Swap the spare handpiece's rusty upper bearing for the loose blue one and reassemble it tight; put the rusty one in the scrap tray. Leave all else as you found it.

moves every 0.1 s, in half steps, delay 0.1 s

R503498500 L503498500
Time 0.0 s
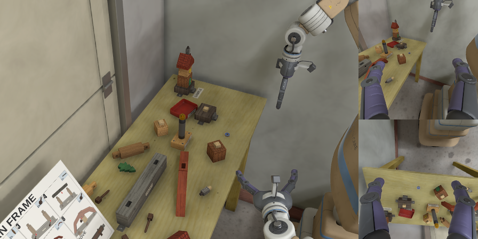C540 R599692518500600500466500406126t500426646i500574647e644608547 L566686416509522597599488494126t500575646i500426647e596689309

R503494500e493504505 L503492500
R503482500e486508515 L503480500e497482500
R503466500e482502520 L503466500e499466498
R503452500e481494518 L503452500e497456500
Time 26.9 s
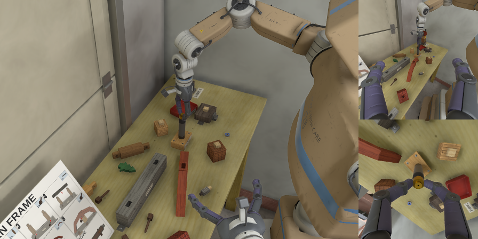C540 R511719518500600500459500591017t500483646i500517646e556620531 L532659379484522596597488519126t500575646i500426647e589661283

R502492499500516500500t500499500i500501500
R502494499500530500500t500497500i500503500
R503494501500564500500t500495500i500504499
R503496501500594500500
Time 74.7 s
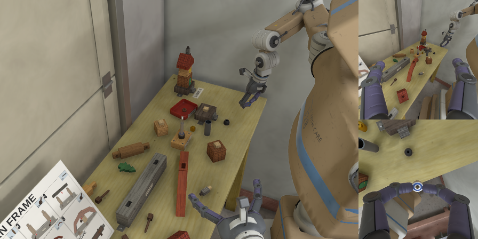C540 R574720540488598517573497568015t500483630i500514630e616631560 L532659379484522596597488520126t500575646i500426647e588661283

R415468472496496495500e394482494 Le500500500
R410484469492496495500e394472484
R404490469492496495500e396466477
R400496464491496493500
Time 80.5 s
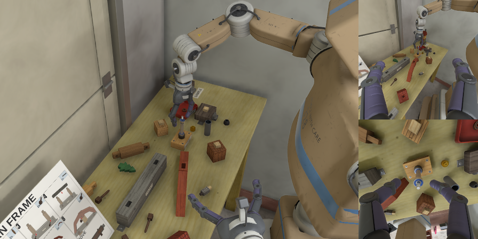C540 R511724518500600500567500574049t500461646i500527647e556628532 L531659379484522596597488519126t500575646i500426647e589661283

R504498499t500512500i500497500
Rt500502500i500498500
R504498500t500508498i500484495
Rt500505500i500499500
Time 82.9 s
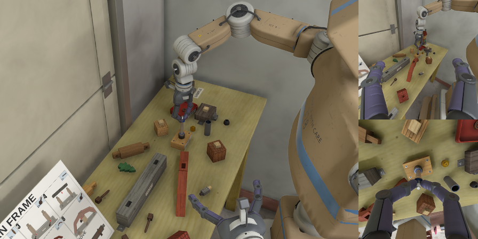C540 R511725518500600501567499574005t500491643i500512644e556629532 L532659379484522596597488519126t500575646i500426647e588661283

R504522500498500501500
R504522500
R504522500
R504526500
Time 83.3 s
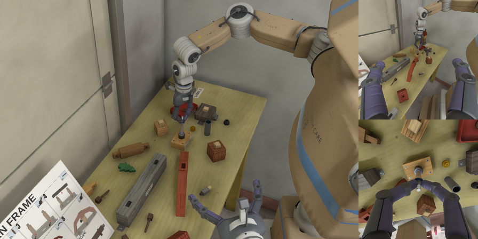C540 R511726518500600501567500574005t500491642i500513644e556630532 L532659379484522596597488519126t500575646i500426647e588661283

hold
R504526500
hold
hold
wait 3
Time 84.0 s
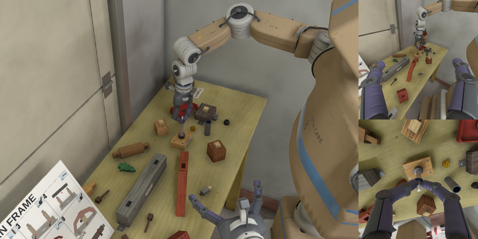C540 R511726518500600501567500574005t500491642i500513643e556630532 L532659379484522596597488519126t500575646i500426647e588661283

hold
R504512500
R504500500t500521488i500464478
R504498500t500514493i500473486
R504498500t500499500i500492497
Rt500489503i500506502
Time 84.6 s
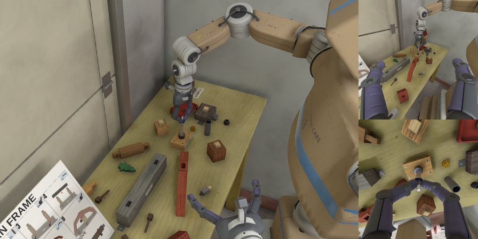C540 R511725518500600500567500574005t500491643i500512644e556629532 L531659379484522596597488520126t500575646i500426647e588661283

Rt500487504i500509503
Rt500487503i500511503
Rt500495501
Rt500499500i500502500
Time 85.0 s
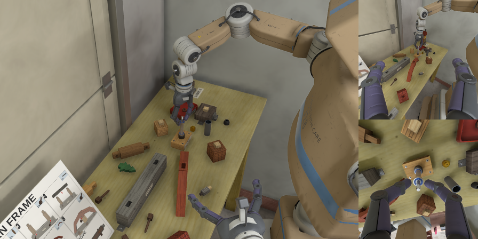C540 R511726518500600500567500574027t500478646i500521647e556629532 L531659379484522596597488520126t500575646i500426647e589661283

R503496501t500496500i500505500
R503486501
R503474501
R504454500
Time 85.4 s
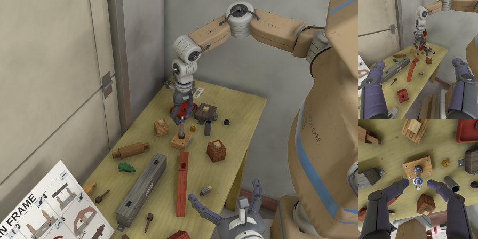C540 R511723518500600500567500574036t500473646i500526647e557628533 L531659379484522596597488519126t500575646i500426647e589661283

R512438504501500502500
R539448518505506509500
R567470531509512520500
R585490541512516526500
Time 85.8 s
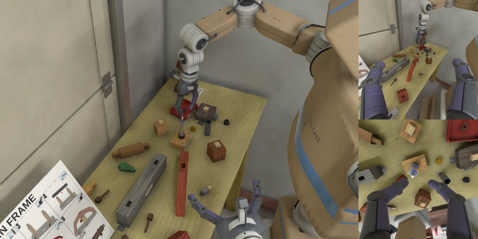C540 R518714522493600504570502571037t500473646i500527647e566623543 L531659379484522596597488519126t500575646i500426647e589661283

R592502543512518527500e594506565
R581520534513516525500
R565536525515516518500
R545552518515516505500
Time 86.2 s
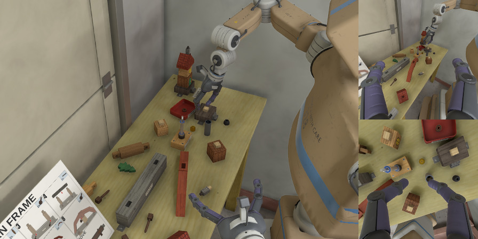C540 R534717530476596516577509563037t500473646i500527647e583626553 L532659379484522596597488519126t500575646i500426647e588661283

R527560509515514494500
R514552503512510491500
R506534500506506493500
hold
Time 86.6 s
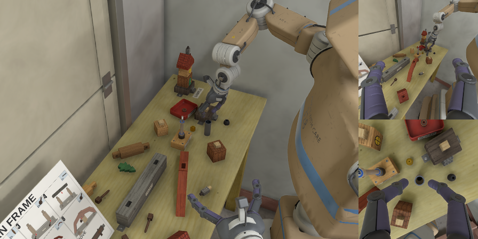C540 R537728532481595525582501557037t500473646i500527647e576631550 L531659379484522596597488520126t500575646i500426647e588661283

R504502499
hold
hold
hold
hold
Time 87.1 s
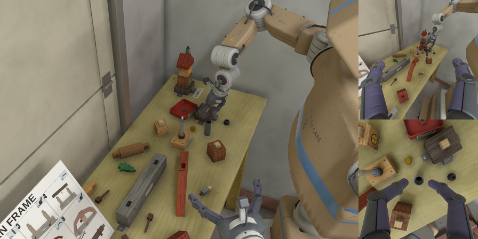C540 R537729531482595525582501557037t500473646i500527647e576631549 L532659379484522596597488519126t500575646i500426647e588661283

R503502501493500492500
R501508504483500487500
R500512504474500482500
R501516504472500481500
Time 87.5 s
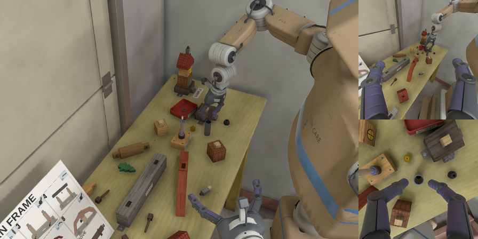C540 R537731532490598515583500556037t500473646i500527647e577631551 L532659379484522596597488520126t500575646i500426647e588661283

R501520504475500484500
R501528504481500488500
R503540501488500491500
R502550499
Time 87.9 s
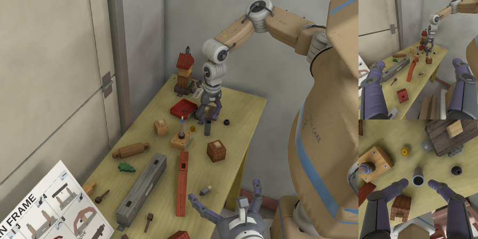C540 R538737532500600500583500556037t500473646i500527647e576634550 L532659379484522596597488520126t500575646i500426647e588661283

R502554499
R502550499
R502542499
R503530501
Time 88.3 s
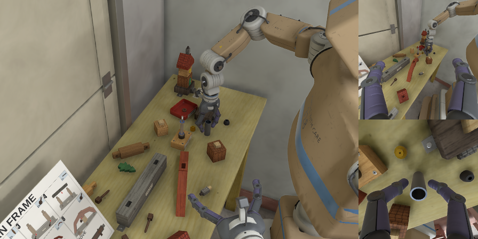C540 R538749532501600500583499556037t500473646i500527647e573640547 L532659379484522596597488520126t500575646i500426647e588661283

R502514499
hold
hold
Rt500505500i500494500
hold
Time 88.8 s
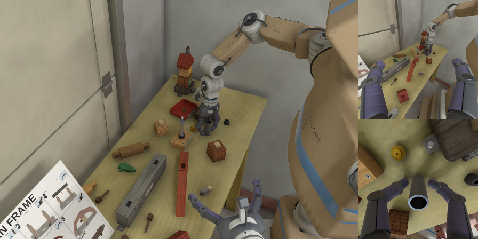C540 R538751532500600500583499556037t500473646i500526647e573642547 L532659379484522596597488519126t500575646i500426647e588661283

Rt500505500i500494500
Rt500505500i500494500
Rt500505500i500494500
Rt500505500i500494500
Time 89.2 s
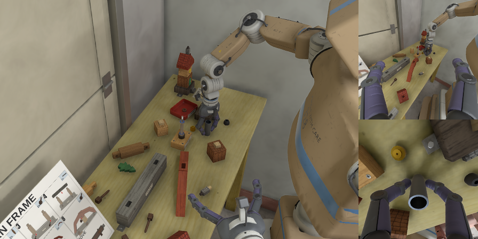C540 R538751532500600500583500556023t500480646i500519647e573642547 L532659379484522596597488519126t500575646i500426647e588661283

Rt500511496i500483493
Rt500522489i500467482
Rt500531482i500456471
Ri500458472
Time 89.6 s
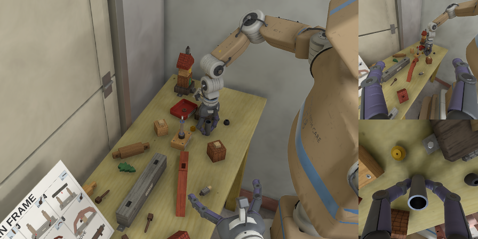C540 R538751532500600500583500556019t500482646i500517646e573642547 L532659379484522596597488519126t500575646i500426647e588661283

Rt500531483i500457472
Rt500530484i500456472
hold
R502496499
R503488501
R503474501500498500500
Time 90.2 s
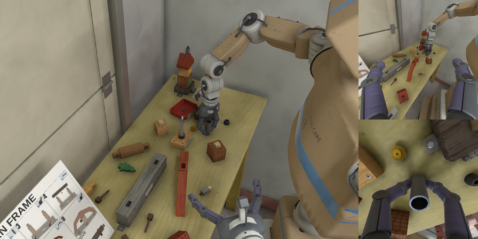C540 R538750532500600500583499556018t500483645i500518646e573641547 L532659379484522596597488519126t500575646i500426647e588661283

R502454499498496501500e505470509
R502434499500494500500
R502414499500492500500
R501400497500490500500
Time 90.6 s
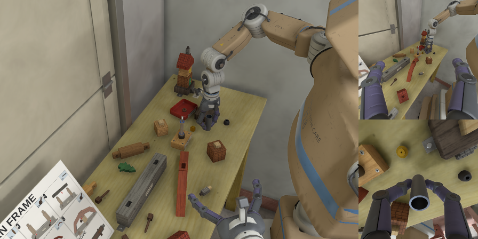C540 R538740532500600500581500559018t500483645i500518646e576634550 L532659379484522596597488519126t500575646i500426647e588661283

R499394498500490500500
R492398495499488498500
R469408484499488498500
R445426471501486497500
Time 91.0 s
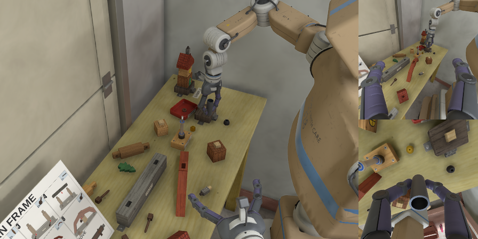C540 R536719531499600500576501565018t500483645i500518646e579624551 L532659379484522596597488519126t500575646i500426647e588661283

R425454459501488497500
R413476453500488500500
R415496454500490500500
R425510459500490500500
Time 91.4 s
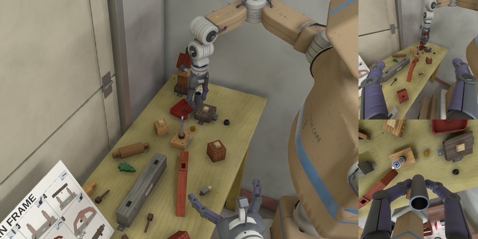C540 R519711523500600500570500572018t500483645i500518646e563621540 L531659379484522596597488520126t500575646i500426647e588661283

R454532474e453512453
R483548489
R500544500
R503530503
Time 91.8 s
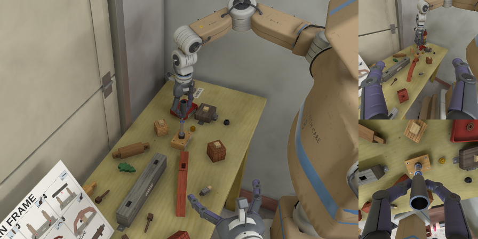C540 R511719518501600500567499574018t500483645i500518646e557625533 L531659379484522596597488520126t500575646i500426647e589661283

R503512503
hold
R502498499
hold
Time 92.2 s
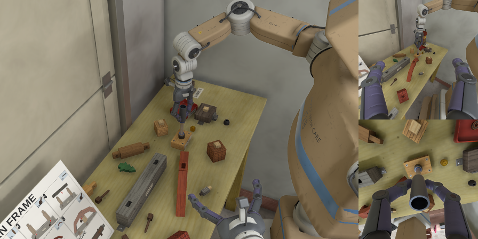C540 R511722518500600500567500574018t500483645i500518646e556626533 L532659379484522596597488519126t500575646i500426647e589661283

hold
R503498501502500499500
R503500501504500499500
R500504500504500499500
R502506499
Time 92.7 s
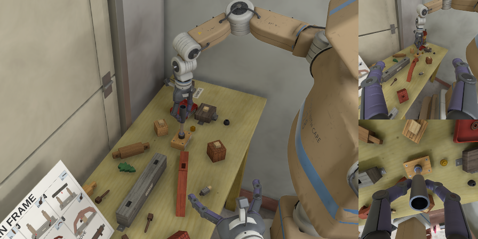C540 R511722518501600502567498574018t500483645i500518646e555627531 L532659379484522596597488519126t500575646i500426647e589661283

R502508499
R503508501
R503508501
R504510500
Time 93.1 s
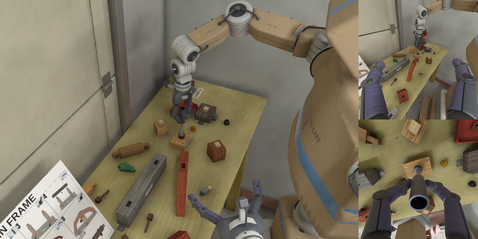C540 R510723518501600502567498574018t500483645i500518646e555628531 L532659379484522596597488519126t500575646i500426647e589661283

hold
hold
R504518500
R504528500
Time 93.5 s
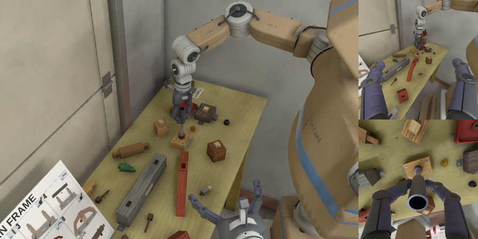C540 R510724518501600502567497574018t500483645i500517646e555628530 L532659379484522596597488519126t500575646i500426647e588661283

R505540502
R501540502
R503538501
R502536499
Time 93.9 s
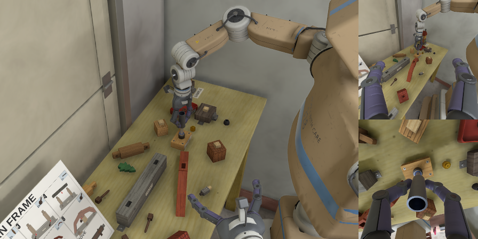C540 R511731518502600502567497574018t500483645i500518646e554633529 L531659379484522596597488520126t500575646i500426647e588661283

R502530499
R502526499500502500500
R502518499500516500500
R502512499500532500500
